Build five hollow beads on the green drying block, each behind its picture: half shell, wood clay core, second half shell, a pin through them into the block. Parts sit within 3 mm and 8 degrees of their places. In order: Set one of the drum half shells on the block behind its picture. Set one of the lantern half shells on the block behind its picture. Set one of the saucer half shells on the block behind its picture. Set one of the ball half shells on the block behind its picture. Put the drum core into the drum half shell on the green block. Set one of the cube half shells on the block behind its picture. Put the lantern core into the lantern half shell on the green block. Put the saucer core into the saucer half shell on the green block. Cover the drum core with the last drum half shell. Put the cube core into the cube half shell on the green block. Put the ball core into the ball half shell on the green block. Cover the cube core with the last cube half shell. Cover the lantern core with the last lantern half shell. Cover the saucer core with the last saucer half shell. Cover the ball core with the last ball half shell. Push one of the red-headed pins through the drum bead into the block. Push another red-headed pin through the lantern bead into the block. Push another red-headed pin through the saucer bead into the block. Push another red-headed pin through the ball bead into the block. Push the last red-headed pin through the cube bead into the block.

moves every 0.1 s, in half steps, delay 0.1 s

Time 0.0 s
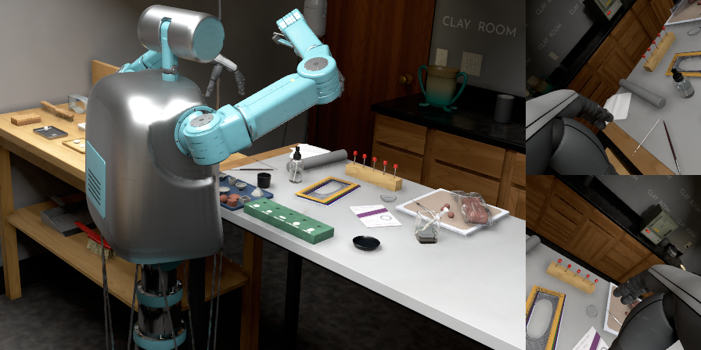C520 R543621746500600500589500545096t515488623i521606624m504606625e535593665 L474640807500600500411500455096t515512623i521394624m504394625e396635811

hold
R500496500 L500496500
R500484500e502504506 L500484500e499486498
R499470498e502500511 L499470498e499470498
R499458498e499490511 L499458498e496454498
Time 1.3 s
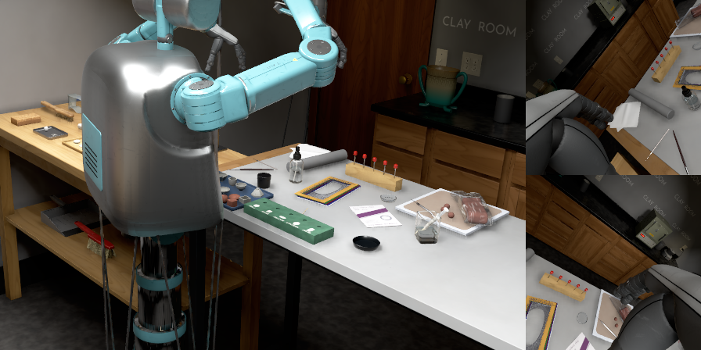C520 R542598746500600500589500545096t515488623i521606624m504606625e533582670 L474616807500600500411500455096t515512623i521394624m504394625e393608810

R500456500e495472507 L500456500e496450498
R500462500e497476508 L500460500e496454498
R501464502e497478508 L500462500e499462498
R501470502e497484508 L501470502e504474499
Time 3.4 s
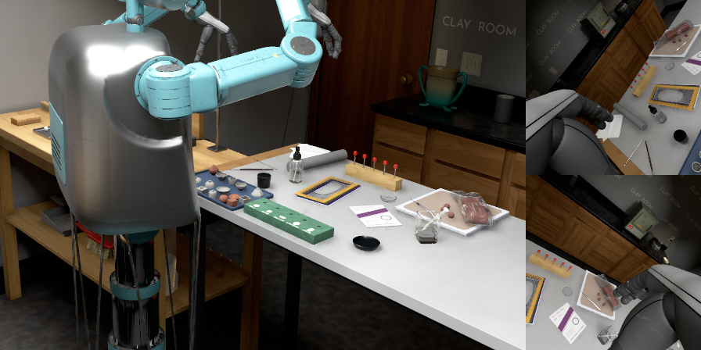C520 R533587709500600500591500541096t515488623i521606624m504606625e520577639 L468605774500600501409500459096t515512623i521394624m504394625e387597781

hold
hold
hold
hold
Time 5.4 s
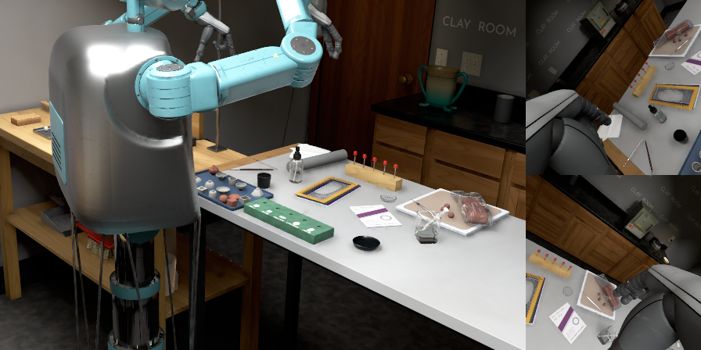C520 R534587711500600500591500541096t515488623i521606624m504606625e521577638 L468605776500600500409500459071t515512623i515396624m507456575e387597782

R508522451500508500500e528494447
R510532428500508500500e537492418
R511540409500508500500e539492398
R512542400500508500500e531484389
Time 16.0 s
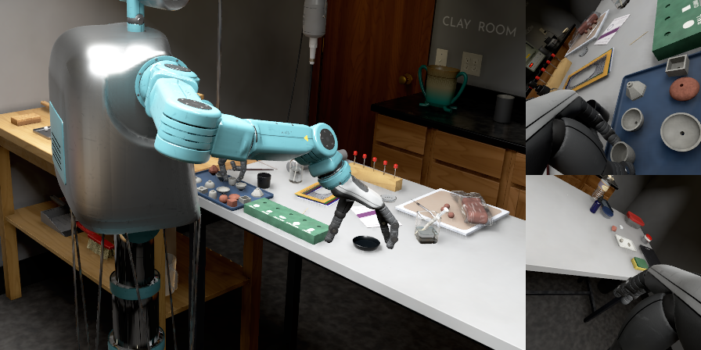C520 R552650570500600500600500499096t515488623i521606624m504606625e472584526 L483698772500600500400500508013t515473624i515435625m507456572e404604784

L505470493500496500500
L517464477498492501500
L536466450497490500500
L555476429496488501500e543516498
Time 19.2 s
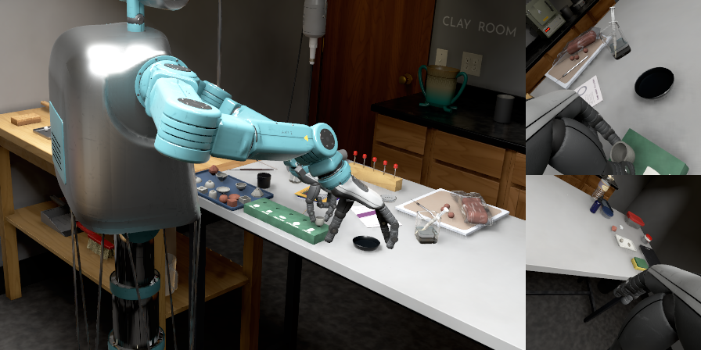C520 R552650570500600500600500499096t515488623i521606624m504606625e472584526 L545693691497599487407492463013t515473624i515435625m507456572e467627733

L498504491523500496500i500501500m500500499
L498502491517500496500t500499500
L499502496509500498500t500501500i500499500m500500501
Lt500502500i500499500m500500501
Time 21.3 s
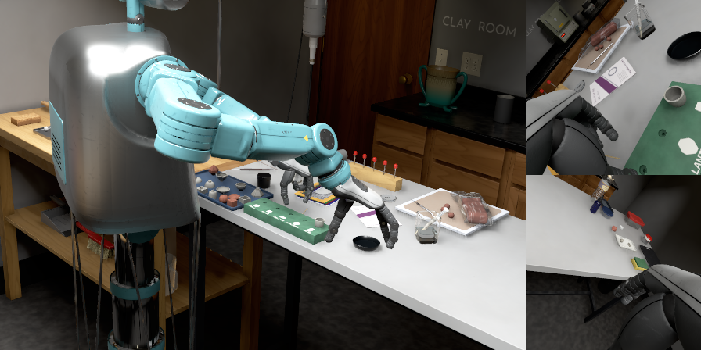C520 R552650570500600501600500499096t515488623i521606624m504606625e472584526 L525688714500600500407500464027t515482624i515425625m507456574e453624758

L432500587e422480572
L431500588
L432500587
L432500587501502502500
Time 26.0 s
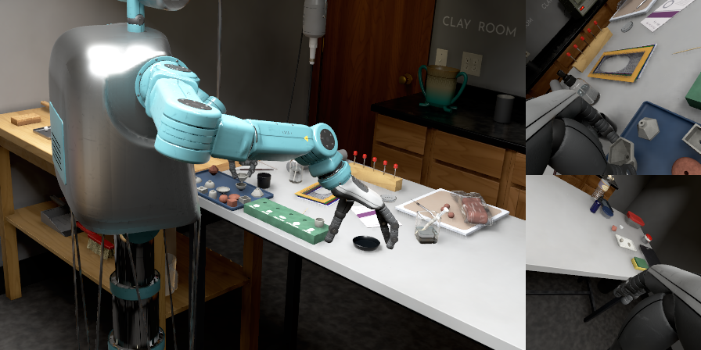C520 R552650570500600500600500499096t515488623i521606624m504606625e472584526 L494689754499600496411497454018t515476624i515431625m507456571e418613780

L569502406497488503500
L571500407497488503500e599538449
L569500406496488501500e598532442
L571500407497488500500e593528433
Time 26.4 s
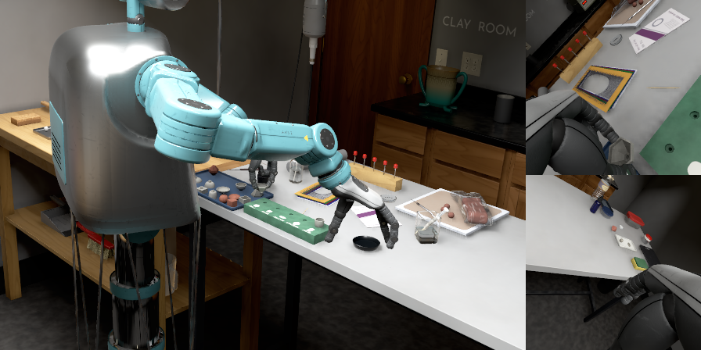C520 R552650570500600500600500499096t515488623i521606624m504606625e472584526 L509689734497600494416494446018t515476624i515431625m507456571e438622770

L571500407497488500500e589526423
L572500406497488500500e584522417
L569502406496488501500e579518411
L563502414497488503500
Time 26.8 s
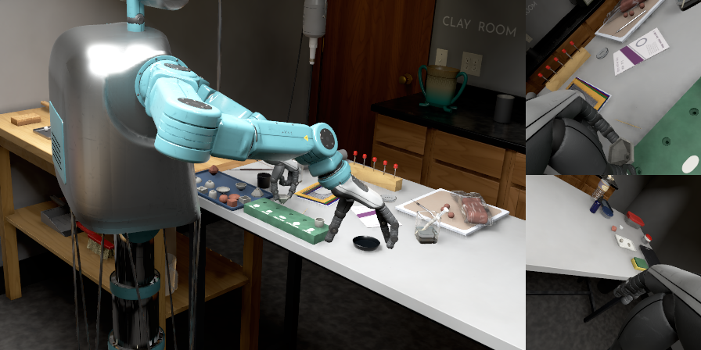C520 R552650570500600500600500499096t515488623i521606624m504606625e472584526 L524689714498600491421493439018t515476624i515431625m507456571e456626753

L554502427498488501500
L539506448497488500500
L525508468497488500500
L511504485
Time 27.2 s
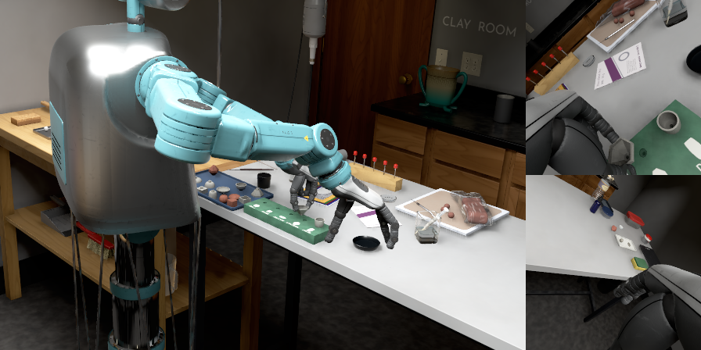C520 R552650570500600500600500499096t515488623i521606624m504606625e472584526 L534690701497599489427490433018t515476624i515431625m507456571e465628738

hold
L500500500499500498500
Lt501497500m500500499
hold
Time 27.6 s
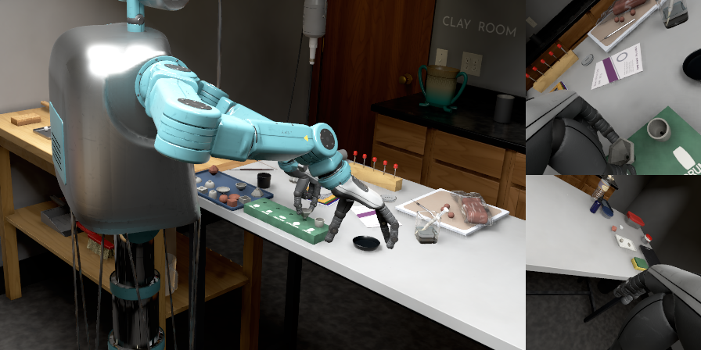C520 R552650570500600500600500499096t515488623i521606624m504606625e472584526 L535690699498599488428490431018t515476624i515431625m507456571e465628738

L500504500
L501510502500498497500
L501512502
L501508504
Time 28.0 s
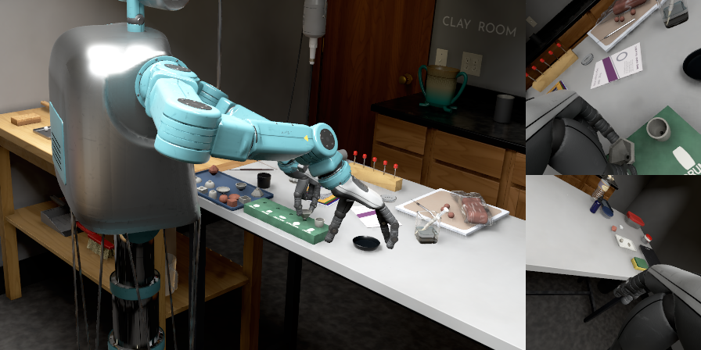C520 R552650570500600500600500499096t515488623i521606624m504606625e472584526 L535692700499599488429491431019t516477625i515431625m507456570e465629737

L500506500507500499500
L498506494520500496500
L498504491522500495500t500498500i500501500
L499502493513500497500t500499500i500499500
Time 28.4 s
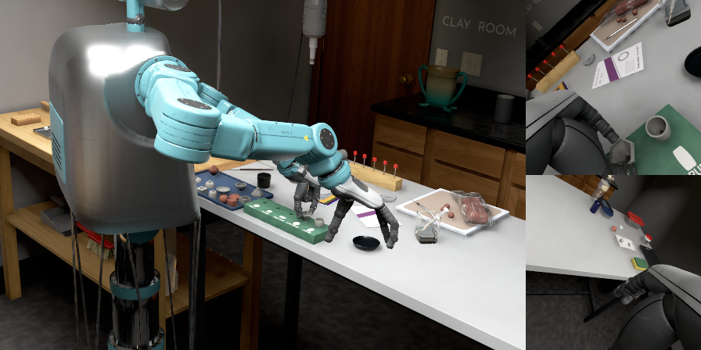C520 R552650570500600500600500499096t515488623i521606624m504606625e472584526 L535693699501600497429498430019t516477625i515431625m507456570e466630734

Lt500501500i500499500
Lt500502500i500498500
L500500500t500503500i500498500
Lt500503500i500497500
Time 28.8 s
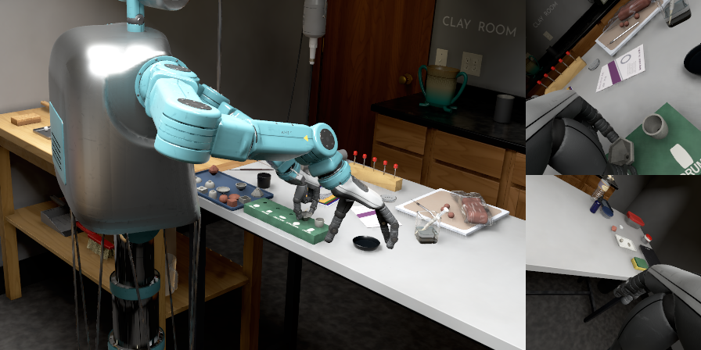C520 R552650570500600500600500499096t515488623i521606624m504606625e472584526 L535693699502600500429501430022t515479625i515429625m507456570e466630733

Lt500503500i500496500m500500502
Lm500500503
hold
Lm499500502
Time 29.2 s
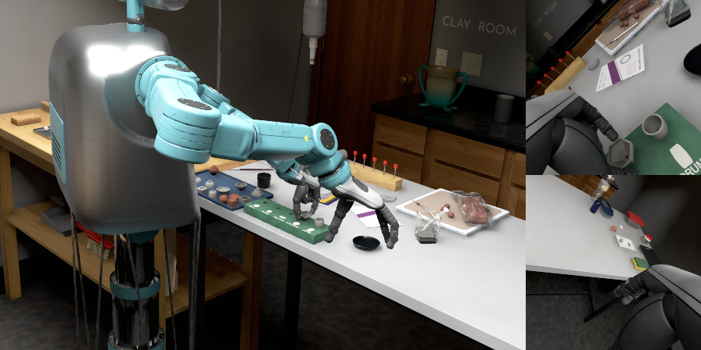C520 R552650570500600500600500499096t515488623i521606624m504606625e472584526 L535693699502600500429501430026t515482625i515425625m506456573e466630733

hold
Lm500500501
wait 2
L494492508500504500500t500504500i500496500
L483486517500508500500e492488536
L463484537500512500500i500497500
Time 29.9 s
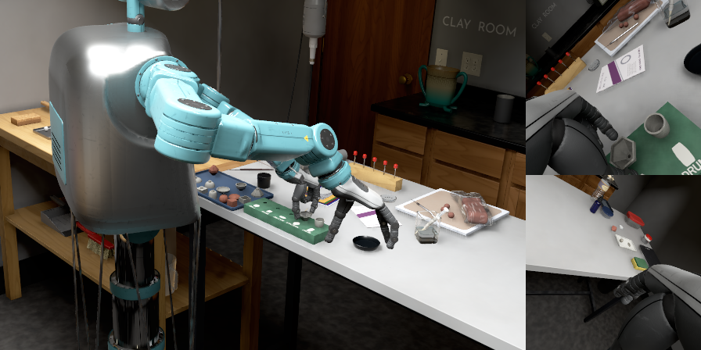C520 R552650570500600501600500499096t515488623i521606624m504606625e472584526 L534692701502600500427501432030t515484625i515422625m507456574e465629736

L445488555500516500500
L430494568500520500500
L422496575501520502500e430484600
L421498576500520503500e423476595
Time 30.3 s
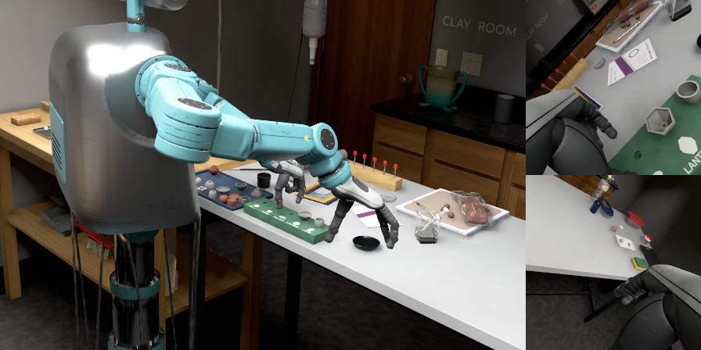C520 R552650570500600501600500499096t515488623i521606624m504606625e472584526 L520690714502600500418501442032t515485625i515421625m507456574e454627755

L422500578500520503500e417472587
L421502576500520500500e409468578
L421500576500520500500
L421500576501520502500
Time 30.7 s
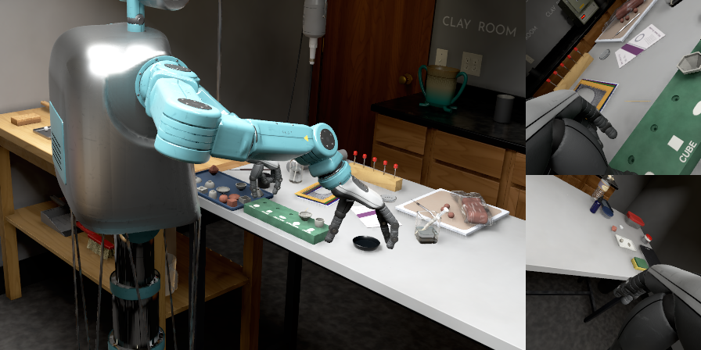C520 R552650570500600501600500499096t515488623i521606624m504606625e472584526 L504690730502600500411501455032t515485625i515421625m507456574e435620772

L422502578500520503500
L422500578500520503500
L421500576500520500500
L430500568500520500500
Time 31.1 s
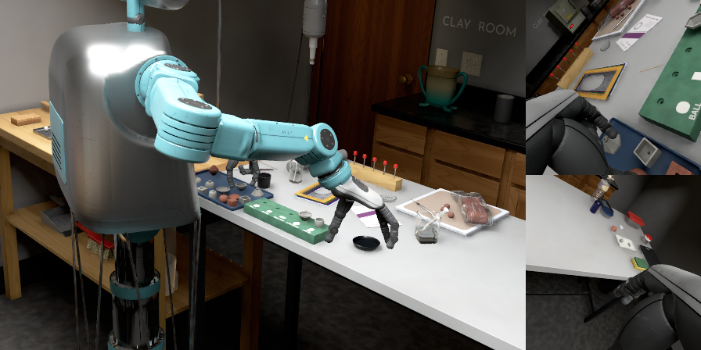C520 R552650570500600501600500499096t515488623i521606624m504606625e472584526 L487690746501600500405501468032t515485625i515421625m507456574e412611781

L439500558500520500500
L457500542501520502500
L474500528501518502500
L489500515498512501500
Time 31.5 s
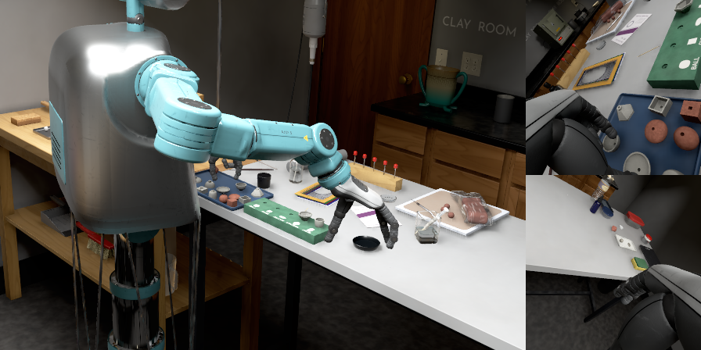C520 R552650570500600501600500499096t515488623i521606624m504606625e472584526 L477690755500600500402500482032t515485625i515421625m507456574e399604783

hold
L500500500500500500500
hold
hold
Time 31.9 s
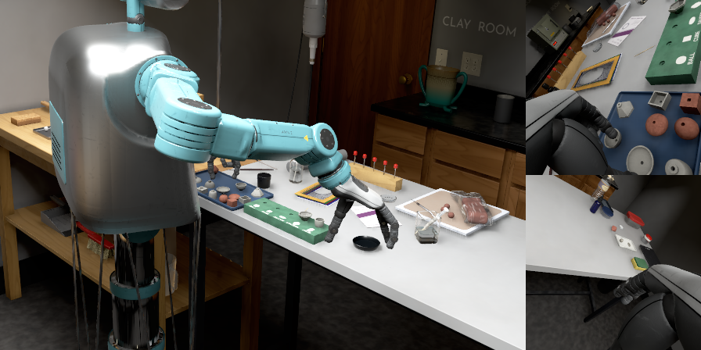C520 R552650570500600500600500499096t515488623i521606624m504606625e472584526 L477690756500600500401500484032t515485625i515421625m507456574e398603783

L499512498
L499524498
L499538498e517516498
L499544498e521518497
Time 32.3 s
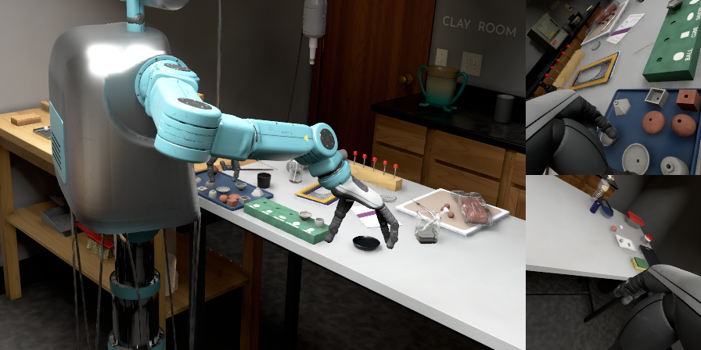C520 R552650570500600500600500499096t515488623i521606624m504606625e472584526 L476694755500600500401500484032t515485625i515421625m507456574e400605783

L500536500
L500524500
L500512500
hold
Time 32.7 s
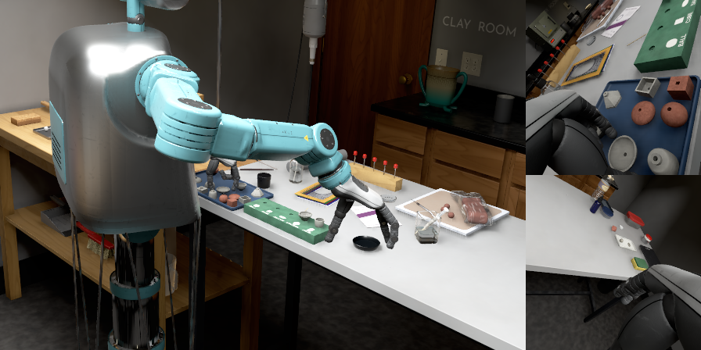C520 R552650570500600500600500499096t515488623i521606624m504606625e472584526 L476700755500600500401500484032t515485625i515421625m507456574e402608782

hold
Lt500496500i500503500
Lt500494500i500505500
Lt500494500i500505500
Lt500495500i500505500
Lt500495500i500505500
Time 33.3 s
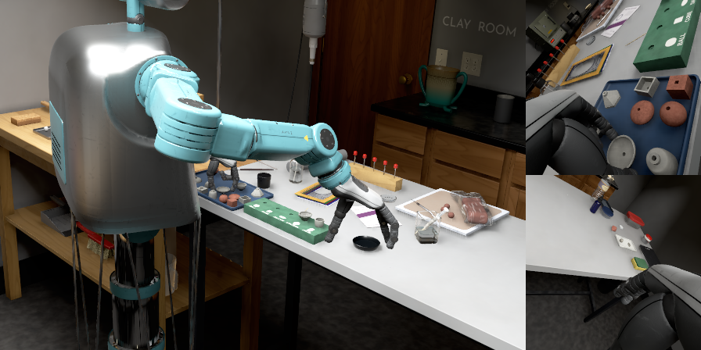C520 R552650570500600500600500499096t515488623i521606624m504606625e472584526 L476700755500600500401500484025t515480625i515426625m507456574e402608782

Lt500498499i500503499
L500498500t500498499m500500499
L500496500m500500498
L502490499m500500497
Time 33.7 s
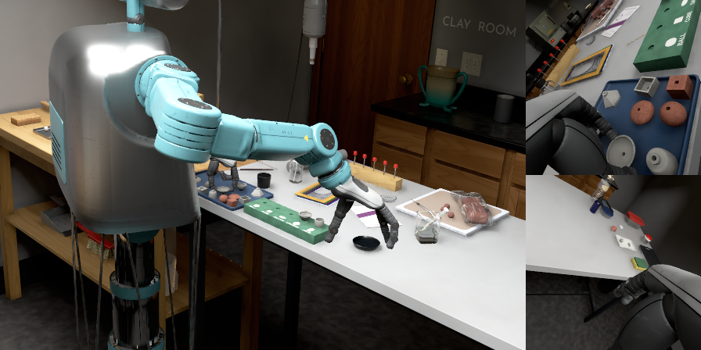C520 R552650570500600500600500499096t515488623i521606624m504606625e472584526 L476700755500600500401500484023t515480624i515427625m507456573e402608782

L506478495498498501500
L515468487498496501500
L538466467498494501500
L559472446498492501500
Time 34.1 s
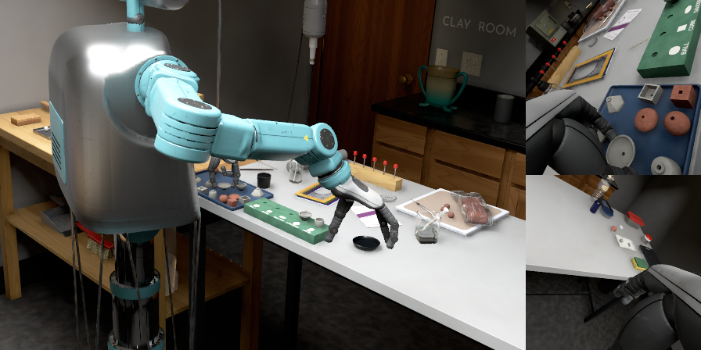C520 R552650570500600500600500499096t515488623i521606624m504606625e472584526 L478695753500600499402499482023t515480624i515427625m507456571e404607783

L573480432498492501500
L576488426497492500500e592532481
L578494425497492500500
L579498427497492500500
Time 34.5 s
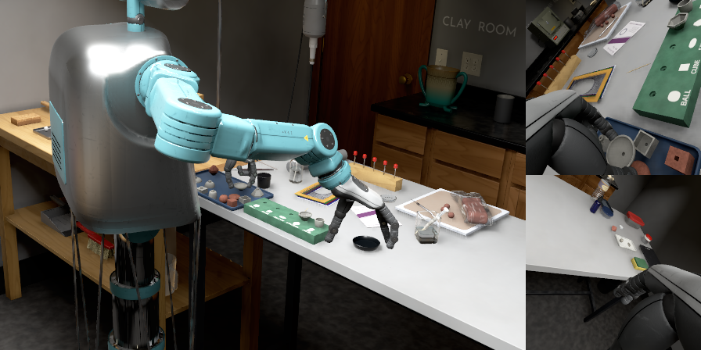C520 R552650570500600500600500499096t515488623i521606624m504606625e472584526 L494691739499600497403499476023t515480624i515427625m507456571e423613779

L578500425496492501500
L578500425497492503500e593530449
L578500425498492501500e591524443
L578502428497492500500e584520438
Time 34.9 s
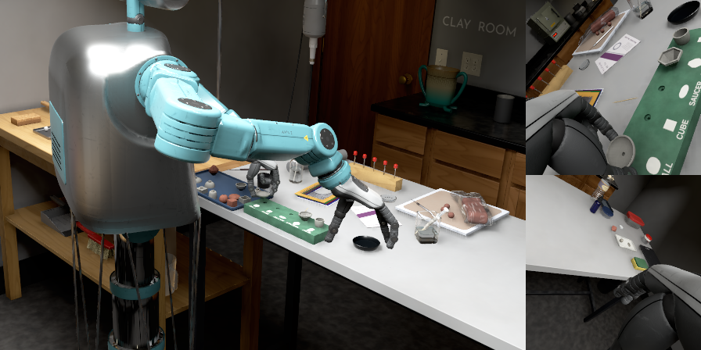C520 R552650570500600500600500499096t515488623i521606624m504606625e472584526 L510691724498600495404496471023t515480624i515427625m507456571e442620769

L570502434497492500500e571518439
L558504445497492500500e557516443
L541506462497492500500
L524506476497492500500
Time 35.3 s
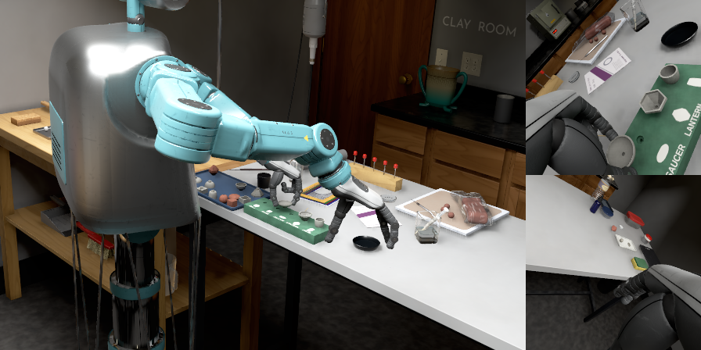C520 R552650570500600500600500499096t515488623i521606624m504606625e472584526 L524692711498600493406495465023t515480624i515427625m507456571e454623757

L512504490
hold
hold
hold
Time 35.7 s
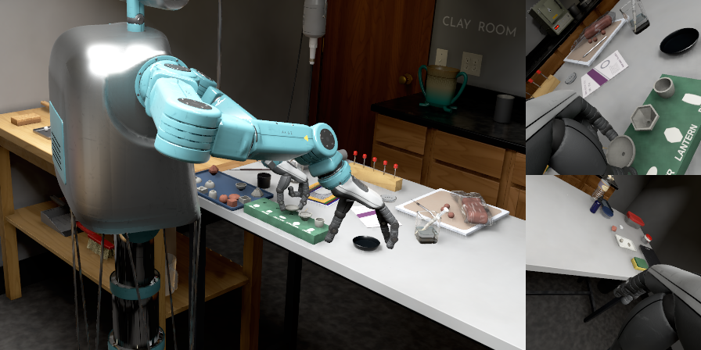C520 R552650570500600500600500499096t515488623i521606624m504606625e472584526 L526692708498600492407495463023t515480624i515427625m507456571e456624755

L497506500499500498500
L497512500
L498512501
L500508503
L500506500507500499500
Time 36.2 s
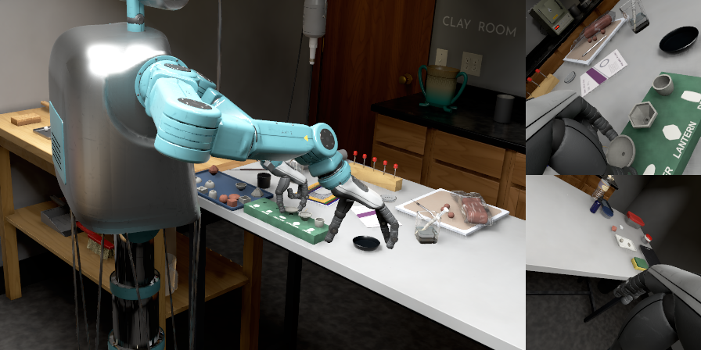C520 R552650570500600500600500499096t515488623i521606624m504606625e472584526 L526694709499600492407496463023t515480624i515427625m507456571e455625755

L499506496515500495500
L500502494513500497500t500499500i500501500
Lt500501500i500499500
Lt500502500i500498500
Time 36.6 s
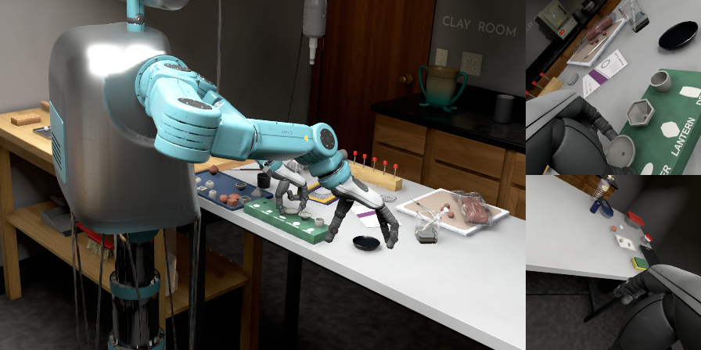C520 R552650570500600500600500499096t515488623i521606624m504606625e472584526 L526695708500600499407500462024t515480624i515427625m507456571e456626753

Lt500502500i500498500
L500500500t500503500i500497500
Lt500504500i500497500m500500501
Lm500500502
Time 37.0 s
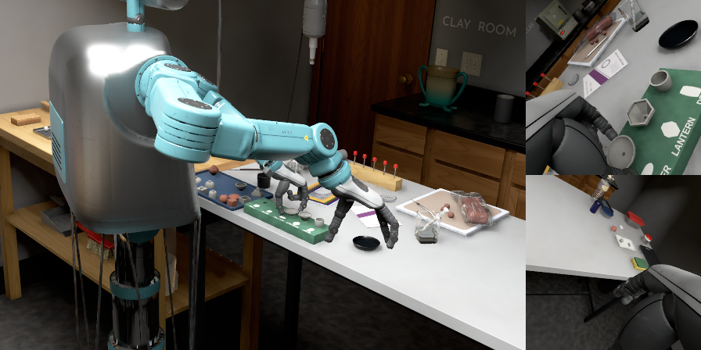C520 R552650570500600500600500499096t515488623i521606624m504606625e472584526 L526695708500600499407500462028t515482624i515424625m507456571e456626753

Li500498500m500500503
hold
hold
hold
L498488504
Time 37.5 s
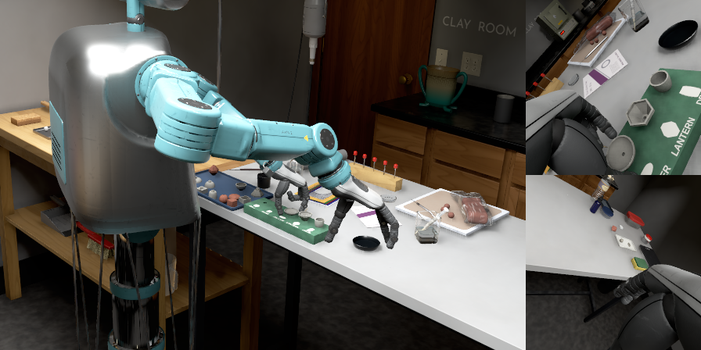C520 R552650570500600500600500499096t515488623i521606624m504606625e472584526 L526695708500600499407500462031t515485624i515422625m507456574e456626753

L492478512t500497500i500503500
L478474535i501503500
L462478557t500497500m500500498e462476554
L450486577t500499500i500500501m500500501e445472565
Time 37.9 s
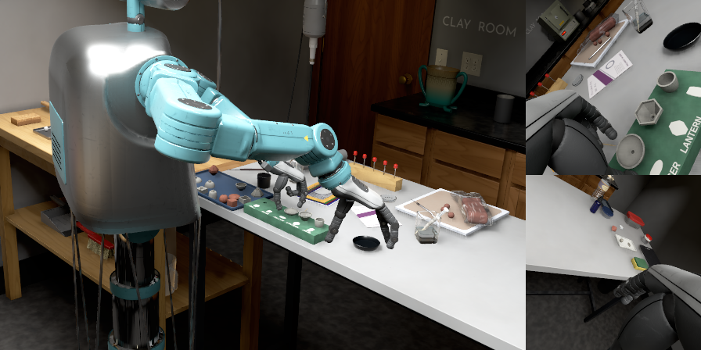C520 R552650570500600501600500499096t515488623i521606624m504606625e472584526 L523691713500600499407500462028t515483624i515424625m507456574e452623760

L442494586t500498500i500502500m500500499e433474566
L439500589t500499500i500501500m500500501e424476562
L439500589501498502500t500498500i500503500e422476554
L441500591t499500500i500500501e420472548
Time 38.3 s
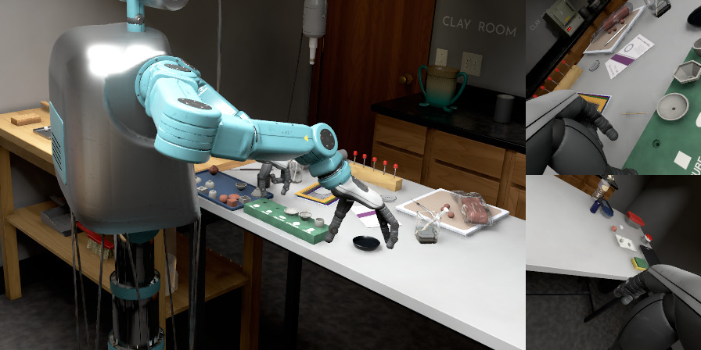C520 R552650570500600501600500499096t515488623i521606624m504606625e472584526 L511690731500600499407500462026t515481624i515425625m507456573e436617773

L442500589t499500500i500499500e417470542
L442502589t500501500i500499500e418468536
L441502588e420466529
L447500580
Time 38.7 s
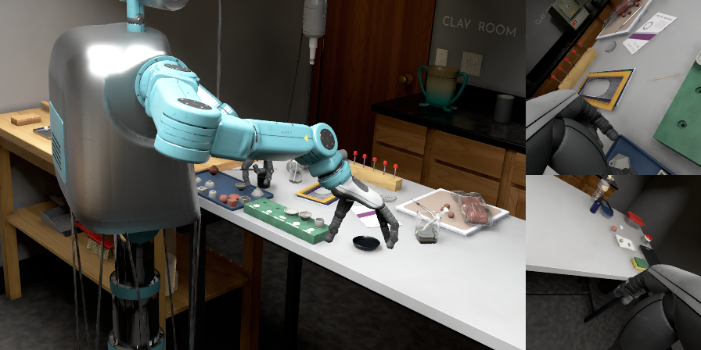C520 R552650570500600501600500499096t515488623i521606624m504606625e472584526 L499690750500600499408500462026t515481624i515425625m507456574e419611781

L457500566
L469500547501498502500
L481500530
L490500513t500499500
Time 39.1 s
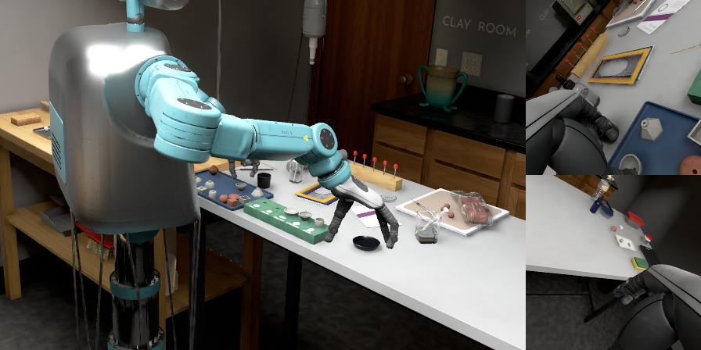C520 R552650570500600501600500499096t515488623i521606624m504606625e472584526 L490690762500600500408500461027t515482624i515425626m507456574e410607783

hold
hold
hold
L502510499
L500522500
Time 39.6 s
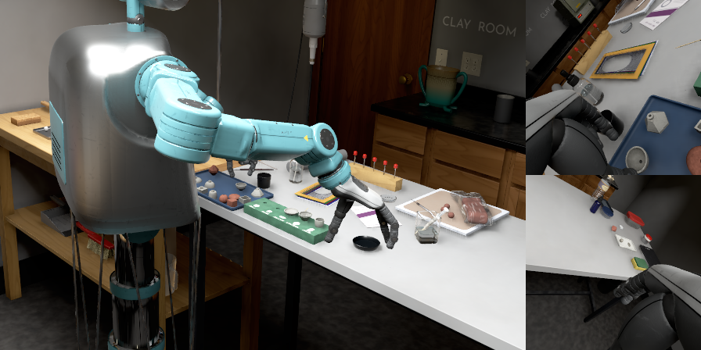C520 R552650570500600500600500499096t515488623i521606624m504606625e472584526 L489690763499600500408500461026t515481624i515425626m507456574e410607783

L500534500
L500540500
L502532499
L500522500
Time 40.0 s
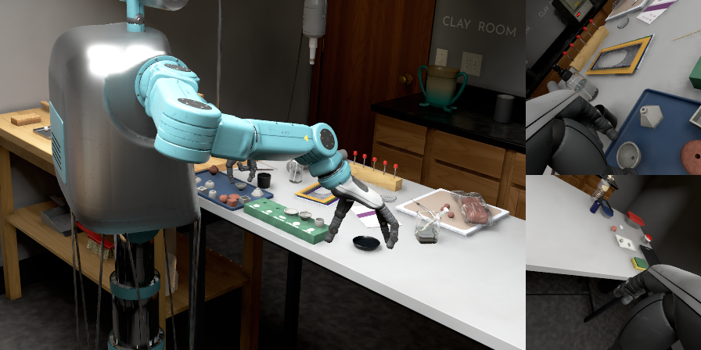C520 R552650570500600500600500499096t515488623i521606624m504606625e472584526 L490697763499600500408499461026t515481624i515425626m507456574e411611782

hold
L500504500
L500500500
Lt500495500i500505500
hold
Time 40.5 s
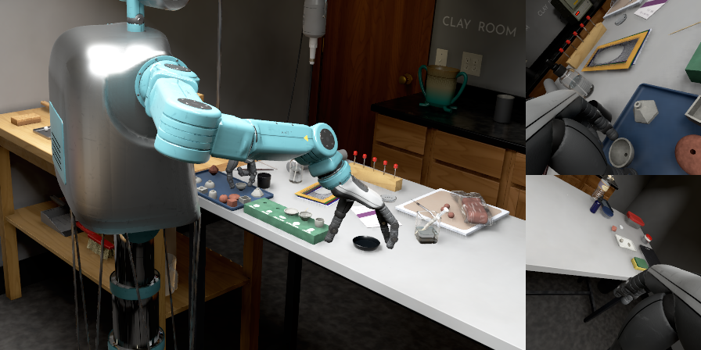C520 R552650570500600500600500499096t515488623i521606624m504606625e472584526 L490699763499600500408499461026t515481624i515425626m507456574e412611781

Li500506500
Lt500496500i500506500
Lt500496500i500506500
Lt500501500i500502500
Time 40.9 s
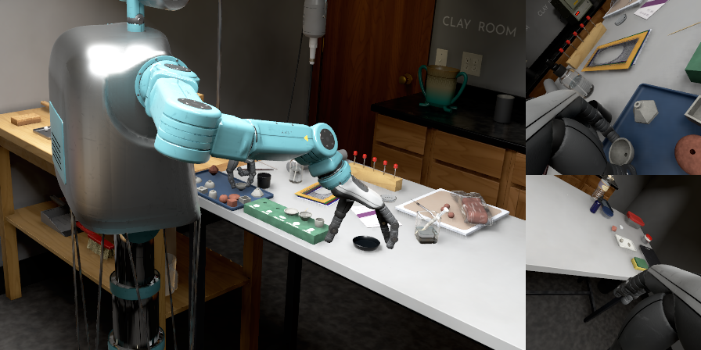C520 R552650570500600500600500499096t515488623i521606624m504606625e472584526 L490699763499600500408499461018t515476624i515431626m507456574e412611781

Lt500498499i500503499m500500499
Lm500500498
L500498500t500495499i500504499m500500497
L500492500
